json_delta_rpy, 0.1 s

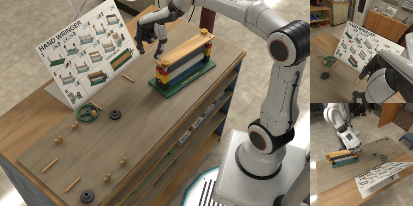R 560 -196 228, -1 30 -95, 98 -17 -7, 24, tips 22 33 176, 22 96 178, 9 62 105, -14 57 94, -31 56 84. Camera 212 754 1172, 20 -59 -78, -94 -33 1

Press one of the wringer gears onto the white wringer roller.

{"arm": {"position": {"x": 10.9, "y": 15.9, "z": -2.1}, "rotation": {"roll": 1.3, "pitch": -0.4, "yaw": 3.1}, "grip": 0.14, "thumb": {"thumb_x": 0.0, "thumb_y": -2.0, "thumb_z": 0.9}, "index": {"index_x": -0.8, "index_y": 3.7, "index_z": 0.9}, "middle": {"middle_x": 0.1, "middle_y": -0.1, "middle_z": 1.7}, "ring": {"ring_x": 0.0, "ring_y": 0.0, "ring_z": 1.4}}}
